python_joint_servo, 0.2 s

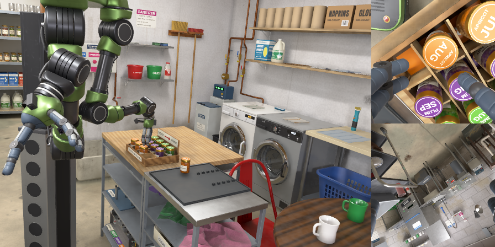R joints 59 12 135 -36 -111 -66, 287 -676 1304, 43 -70 -57, 88 19 43, 126, tips 0 -75 146, 12 74 147, -12 74 147. L joints 62 -24 119 -21 -62 -146, 184 486 967, -1 -1 -100, -2 100 -1, 57, tips 0 38 145, 12 -36 146, -12 -36 146. Torso joints 814. Base. Camera 651 -1230 1549, -14 96 -25, 98 17 8
right.servo_j([1.026, 0.204, 2.356, -0.624, -1.932, -1.150])
right.gripper.move(0.126)
right.move_thumb(0.000, -0.075, 0.146)
right.move_index(0.012, 0.074, 0.147)
right.move_middle(-0.012, 0.074, 0.147)
left.servo_j([1.078, -0.422, 2.080, -0.370, -1.076, -2.550])
left.gripper.move(0.057)
left.move_thumb(0.000, 0.038, 0.145)
left.move_index(0.012, -0.036, 0.146)
left.move_middle(-0.012, -0.036, 0.146)
torso.move(0.814)
base.move(0.000, 0.000, 0.000)

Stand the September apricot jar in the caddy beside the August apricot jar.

left.servo_j([0.808, -0.384, 2.099, -0.480, -1.226, -2.332])
left.gripper.move(0.058)
left.move_thumb(0.000, 0.039, 0.145)
left.move_index(0.012, -0.037, 0.146)
left.move_middle(-0.012, -0.037, 0.147)
